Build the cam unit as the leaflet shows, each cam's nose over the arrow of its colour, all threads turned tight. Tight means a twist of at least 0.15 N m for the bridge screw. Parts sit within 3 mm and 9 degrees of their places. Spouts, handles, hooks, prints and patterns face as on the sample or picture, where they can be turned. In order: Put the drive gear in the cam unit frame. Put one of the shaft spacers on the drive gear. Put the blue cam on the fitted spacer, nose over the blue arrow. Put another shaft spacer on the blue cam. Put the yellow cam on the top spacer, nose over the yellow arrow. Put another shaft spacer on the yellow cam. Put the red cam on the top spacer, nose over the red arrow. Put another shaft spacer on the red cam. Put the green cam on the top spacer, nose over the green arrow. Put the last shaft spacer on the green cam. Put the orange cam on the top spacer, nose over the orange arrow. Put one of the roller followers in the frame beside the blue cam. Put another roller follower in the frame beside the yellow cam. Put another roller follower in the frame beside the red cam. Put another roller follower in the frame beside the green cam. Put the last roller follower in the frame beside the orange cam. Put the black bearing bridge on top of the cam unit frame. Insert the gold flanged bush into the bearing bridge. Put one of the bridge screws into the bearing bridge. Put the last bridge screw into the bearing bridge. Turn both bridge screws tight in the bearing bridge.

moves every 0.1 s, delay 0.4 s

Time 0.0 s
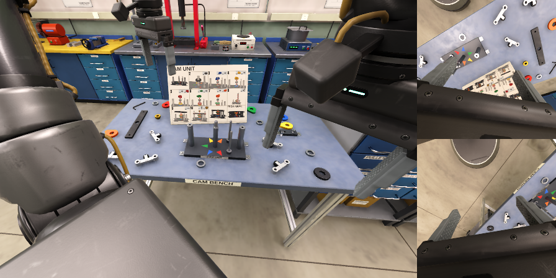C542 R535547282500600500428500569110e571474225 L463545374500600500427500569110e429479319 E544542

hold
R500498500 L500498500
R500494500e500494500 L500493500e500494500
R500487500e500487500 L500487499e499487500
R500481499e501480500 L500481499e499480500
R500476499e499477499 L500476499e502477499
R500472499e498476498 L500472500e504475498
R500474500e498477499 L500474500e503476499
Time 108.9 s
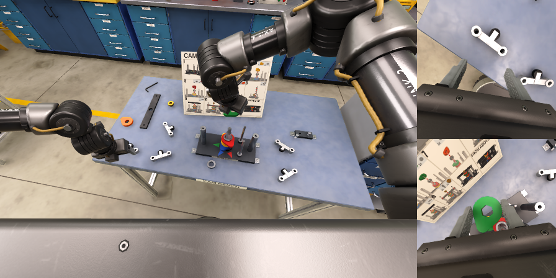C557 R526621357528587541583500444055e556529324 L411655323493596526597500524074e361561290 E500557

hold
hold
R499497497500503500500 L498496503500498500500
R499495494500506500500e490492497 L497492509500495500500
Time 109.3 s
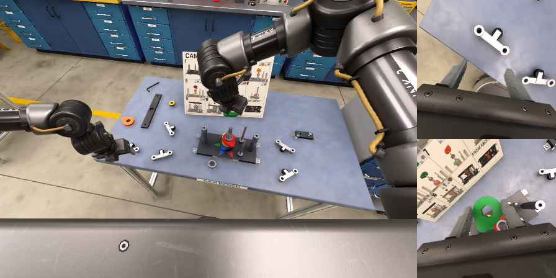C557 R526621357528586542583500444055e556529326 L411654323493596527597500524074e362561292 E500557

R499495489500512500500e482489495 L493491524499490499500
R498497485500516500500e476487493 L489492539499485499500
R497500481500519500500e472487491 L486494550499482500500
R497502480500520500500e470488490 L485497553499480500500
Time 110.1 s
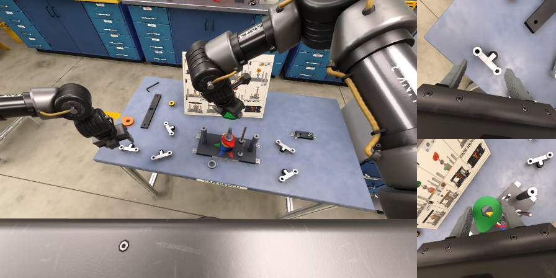C557 R525620351536586535569501427055e547524322 L406651337489597523591500543074e365558296 E500557

R499509490500514500500 L486509550501481501500
R500508495500509500500 L488512544502483501500
R500504498500505500500 L492513531502487502500
L496511516501492502500
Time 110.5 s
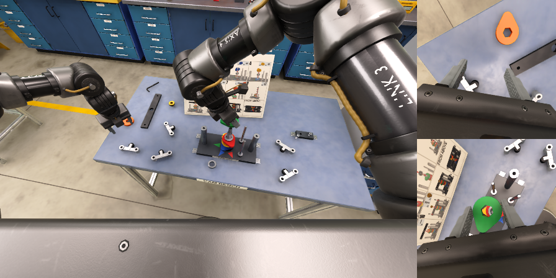C557 R524622343545586522544500410055e536521318 L400652360483597519574500567074e376558306 E500557

L498507505
L499502501501499500500
hold
hold
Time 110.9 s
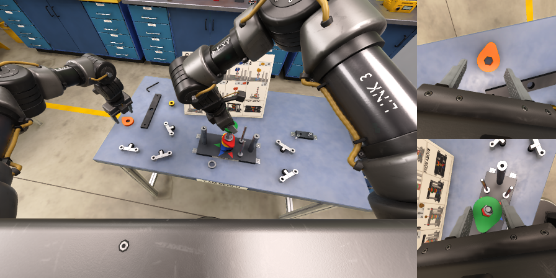C557 R523625340548586515530500405055e534524318 L395656377478596515556500583074e391563315 E500557

hold
R503502501
R504505501 L500500499
R503512500
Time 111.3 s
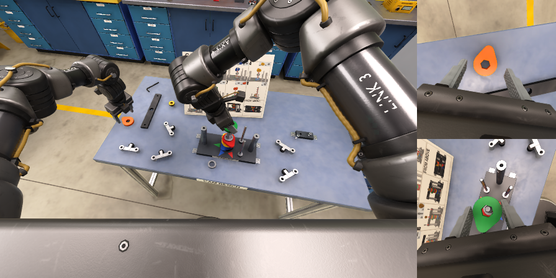C557 R523625340548586515530500405055e534525318 L395658379477596515553500585074e394565317 E500557

R501519500
R500526500
R500529500
R500527500
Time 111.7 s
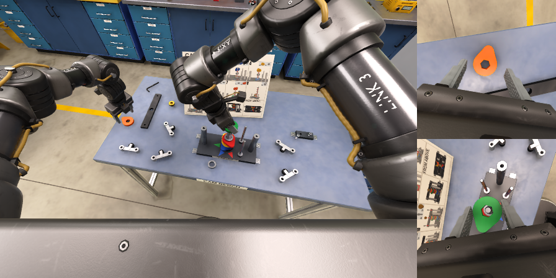C557 R524626340548586515530500405055e534525319 L395658379477596515553500585074e394565317 E500557

R501523500
R500516500
R501510500
R500504500
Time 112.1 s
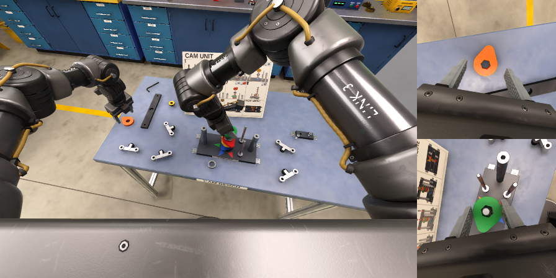C557 R524636340548586515530500405055e533533320 L395658379477596515553500585074e394565316 E500557

hold
hold
hold
R500501500500500500513
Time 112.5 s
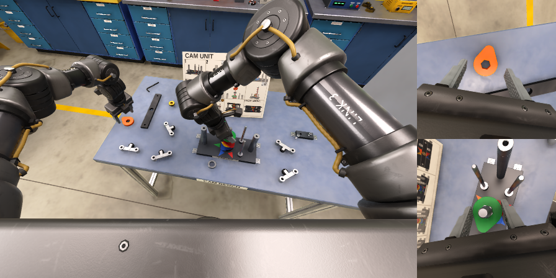C557 R524643340548586515530500405055e532539321 L395658379477596515553500585074e394565317 E500557

hold
hold
hold
R500496499
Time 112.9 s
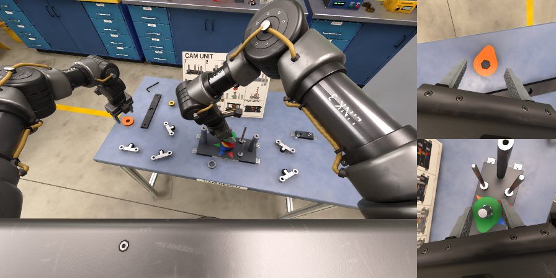C557 R524643341548586515530500405055e532540321 L395658379477596515553500585074e394565317 E500557

R500490499
R497485496499497501500
R491484489497492503500
R484488480495487505500e502480497
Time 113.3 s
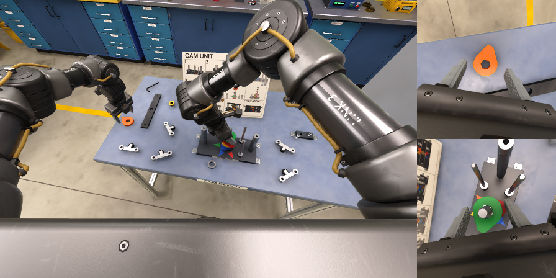C557 R524643340548586515530500405068e532540321 L395658379477596515553500585074e394565316 E500557

R478496473494484506500
R474505469494482506488
R474513469495481506500
R477521472495481506500e498520503
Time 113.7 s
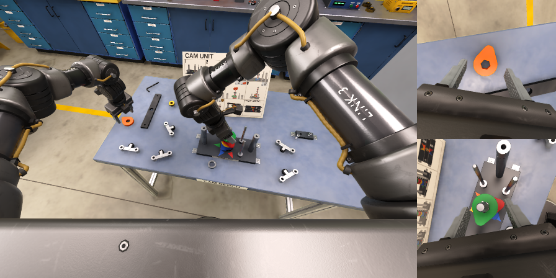C557 R522638337544588516537499407068e533535320 L395658379477596515553500585074e394565316 E500557

R480528477496481506500e502530506
R485532483497481506500e508538508
R489533489498483506500e510536507
R494529493498486505500e509530505
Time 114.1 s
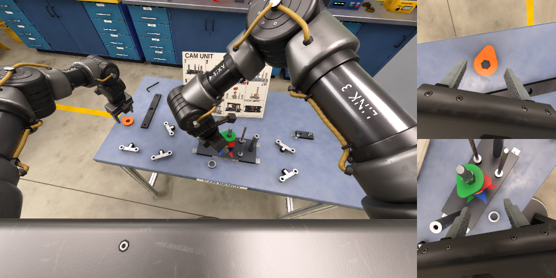C557 R512641326532593520560496420058e531532319 L395658379477596515553500585074e394565317 E500557

R497520497499490503500e507519504
R499511499500494502500e507513502
R499505500
hold
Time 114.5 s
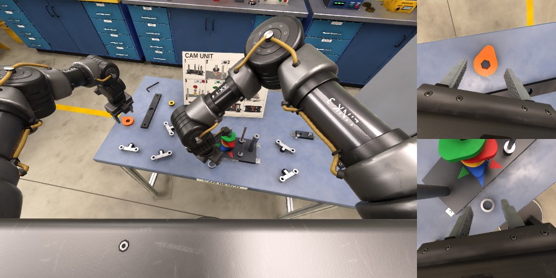C557 R505653319519596522578499437056e533546322 L395658379477596515553500585074e393565316 E500557

hold
hold
R500504500
R501509500
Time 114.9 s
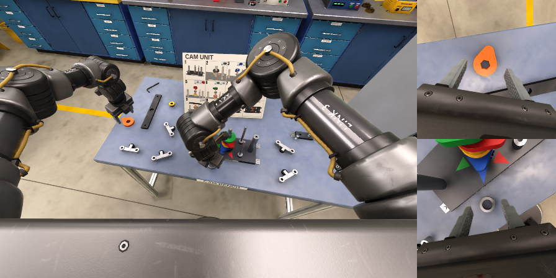C557 R505659319515596523583500443056e536553323 L395659379477596515553499585074e394565317 E500557

R501517501e503520500
R500522501e505527500
R500520500e504525499
R500513500
R500507500
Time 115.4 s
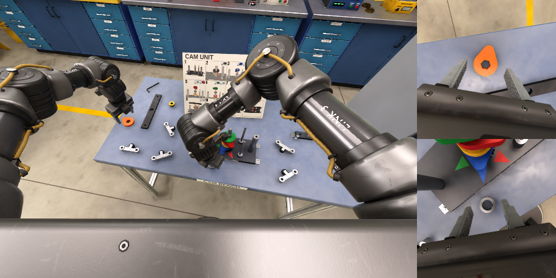C557 R505661319515596523582500443056e536555323 L395659379477596515553500585074e394565317 E500557

hold
hold
R501500499500500500469
hold
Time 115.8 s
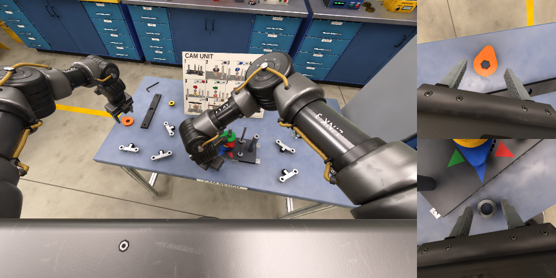C557 R505667319515596523582500443056e537563322 L394658379477596515553500585074e394565316 E500557

hold
hold
hold
hold
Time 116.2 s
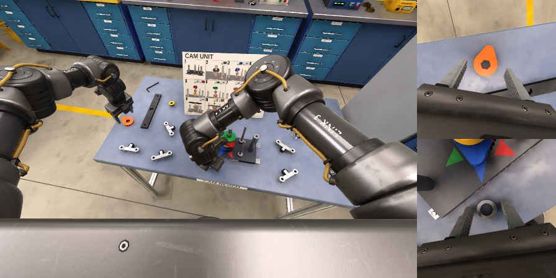C557 R505668319515596523582500443051e537563322 L395658379477596515553500585074e394565317 E500557

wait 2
R500493500500501500500
R500484500500502500500
R501470501500507500500
R502457502500512500500e502467503
R505448505500516500500e502450502 Le500499500
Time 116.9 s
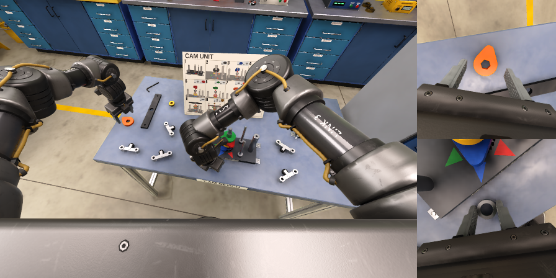C557 R505668319515596523582500443037e537563322 L395658379477596515553500585074e394565317 E500557

R508444508500517499500e505443500
R513444513499518499500e510441497
R517446519499519500500e518444496
R523454526500518500500e521448494
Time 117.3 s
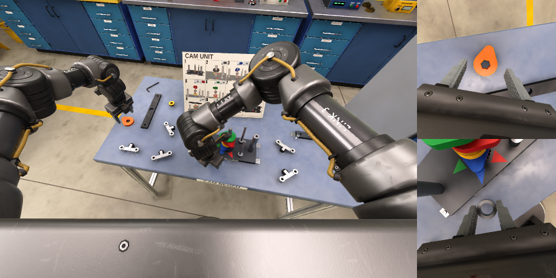C557 R505657319517596521577501436037e538555323 L395658379477596515553500585074e394565316 E500557

R527462532500517500500e525461495
R528477534500516500500e525480499
R525491531500514500500
R518502522500509500500
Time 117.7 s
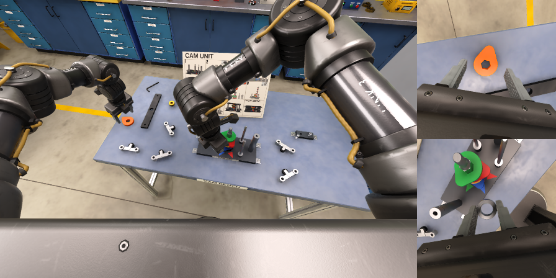C557 R510634325522596516558500419037e542532323 L395658379477596515553500585074e394565317 E500557

R509507512500505500500
hold
R500502500
hold
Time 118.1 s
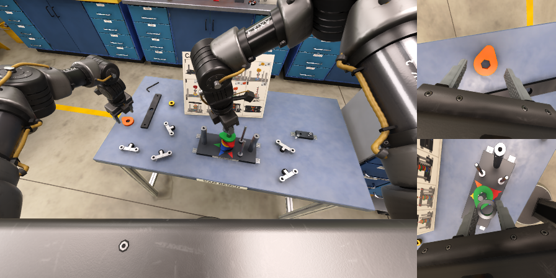C557 R521624337525596510539500408037e552521322 L394658379477596515553500585074e393565317 E500557

hold
R501500500
hold
hold
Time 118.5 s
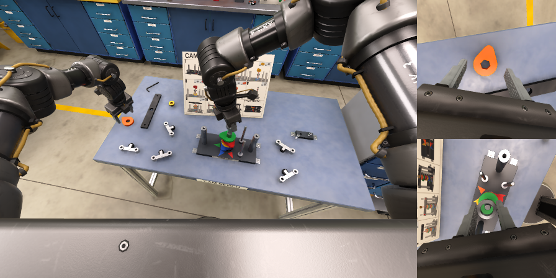C557 R523626340526596509534500406037e554523323 L395658379477596515553500585074e394565317 E500557

R500503499500501500500
R500509499
R500518500
R500525500
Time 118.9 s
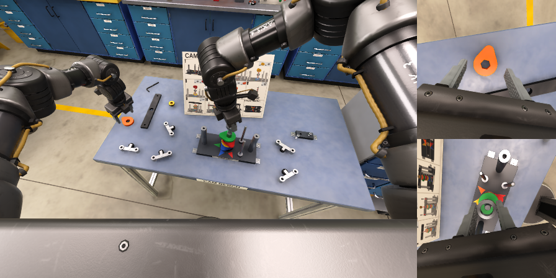C557 R523626340526596509534500406037e553523323 L394658379477596515553500585074e394565316 E500557

R500528500
R500526500
R500519500
R500513499
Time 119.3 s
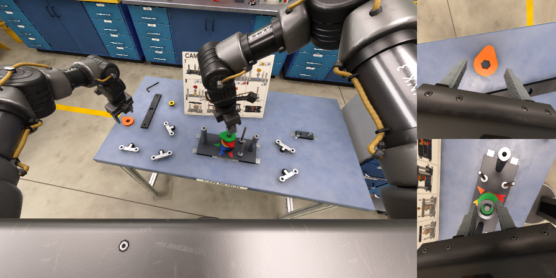C557 R523629340526596509534500406037e553526324 L395658379477596515553500585074e394565317 E500557

hold
hold
hold
L499504501
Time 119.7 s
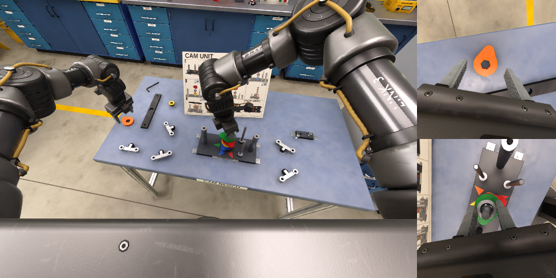C557 R523640340526596509534500406037e552535325 L395658379477596515553500585074e394565317 E500557

L498510501
L498518501500501500500
L499522501
L499520500
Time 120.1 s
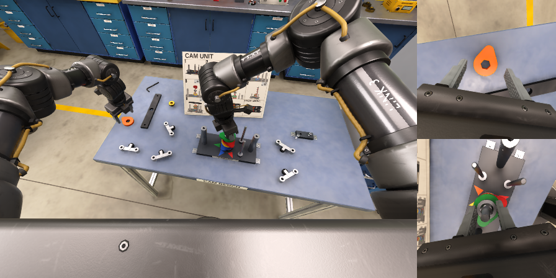C557 R523641340526596509534500406037e551536326 L394658379477596515553500585074e394565317 E500557

R500500500 L500514500
L500506500
hold
hold
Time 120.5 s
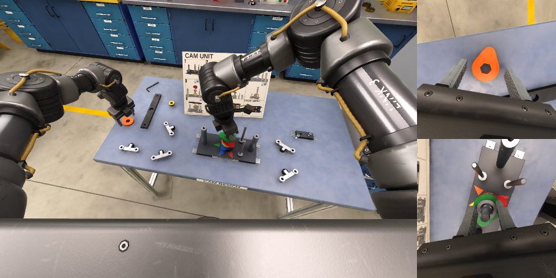C557 R523641340526596509534500406037e551536326 L394665379477596515554500584074e396569317 E500557

R500500500500500500513 L500500500500500500469
hold
hold
hold
hold
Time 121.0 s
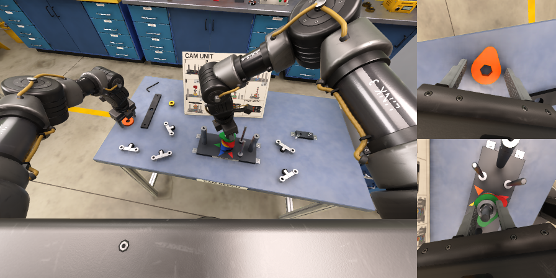C557 R523641340526596509534500406037e551536326 L394668379477596515554500584074e397571317 E500557

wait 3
R501493500 L500494499500501501500
R502485500500501500500e502487498 L502487499500502501500
R509479501502506502500e513481498 L508476498500507500500
R519478501503512503500 L518468495500512499500
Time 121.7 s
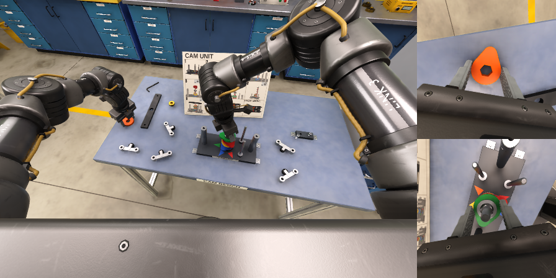C557 R523641340526596509534500406050e551536326 L394668379477596515554500584055e398572317 E500557

R531481501503517505500 L531464491500516500500
R539487499503519505500 L543465487499519500500
R543494497502519505500 L550470485499520500500
R543497495502519505500 L553474485499520500500
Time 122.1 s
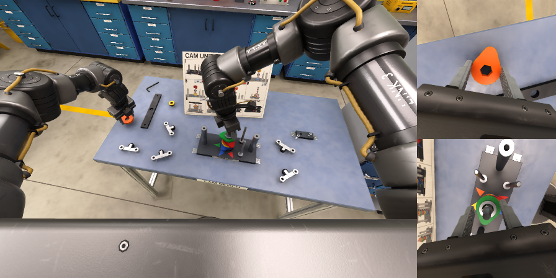C557 R526635341525596509528502404050e554531325 L396662379478596517559500581055e395568316 E500557

R542499491502520505500e551498492 L554477484500520500500e510483505
R541501487503520505540e549499490 L555480483500521500500e513484508
R540504483502520505540e549502488 L556481483500521500500
R540506481502520505540 L557482483499521500500
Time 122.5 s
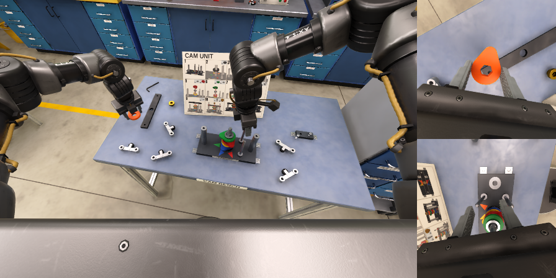C557 R541630340520598507502507400050e572527325 L413648374483596522578500562055e390558315 E500557

R538509479501520505540 L557484483499520500500
R536510477501520504540 L557485483499520500500e530478511
R533512473501520504500 L557485482500521499500
R530513471501520504500e545521478 L557486482500521500500
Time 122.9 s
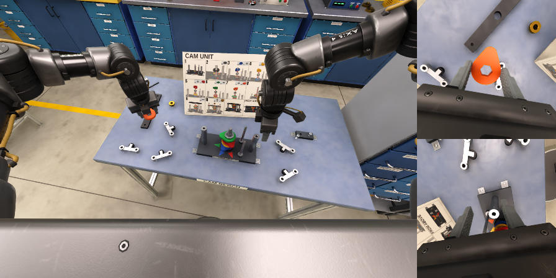C557 R557632335515599505473509404062e593527321 L436640367489596526593500537055e395552318 E500557

R528515469500520504500e542525477 L558487481500521500500
R526517470500520504500 L557488482499520500500
R522521469500520504500 L557489482499520499500
R518524470499520504500e529527477 L557490482500520499500
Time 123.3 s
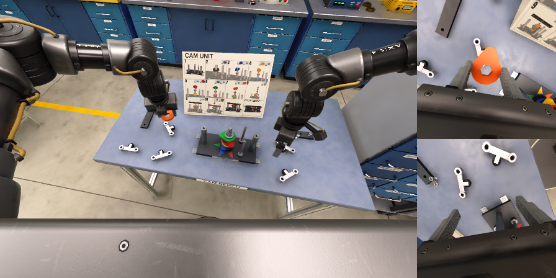C557 R572636325510599504447508416110e612531313 L459633360498596528600500508055e406545323 E500557

R514527474499519504500e526532478 L557491482500521500500
R510528478499517503500e521531481 L558491481500521500500
R506523487500512502500e511521489 L558493481500520500500
R502516494500508502500 L557494482500520499500
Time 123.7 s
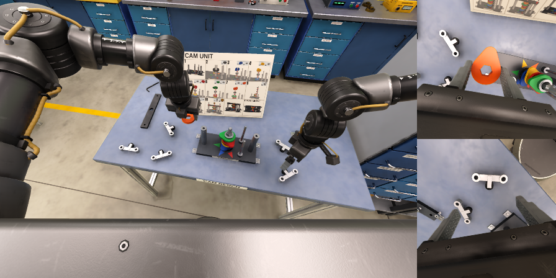C557 R581643312504600502425505434110e628541304 L482629353506596527598500479055e420542326 E500557

R500508499500504501500 L549497484500518499500
L540499486500514499500
L527502490500510500500
L516503494500506500500
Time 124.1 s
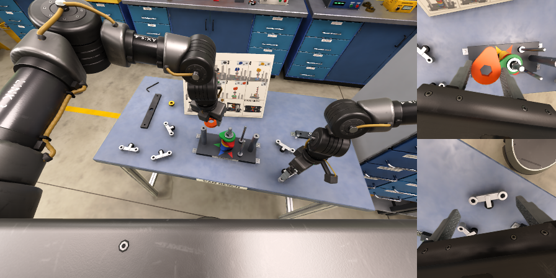C557 R585654305501600500412501452110e636552297 L506626345513596524588501452055e438540327 E500557

L507502498500503500500
hold
L499500500
hold
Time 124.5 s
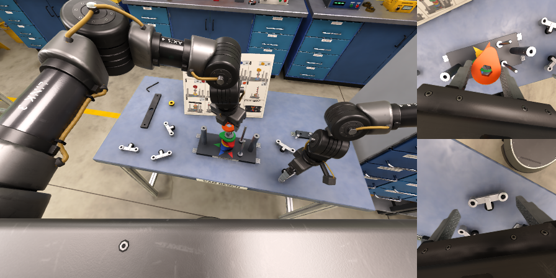C557 R585655305500600500411500454110e637554296 L521625340517596521577500436055e451540326 E500557

hold
hold
L500504501
L500508502
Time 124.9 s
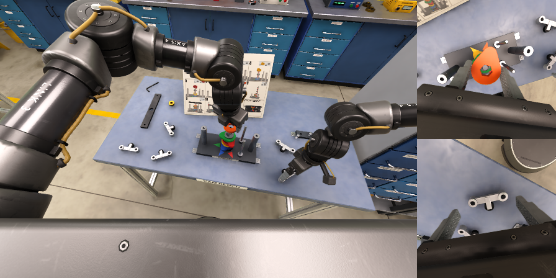C557 R585655305500600500411500454110e637554296 L522626340518596521576500435055e453540325 E500557

L500516502
L500522501
L500524500
L500520500
L500515500
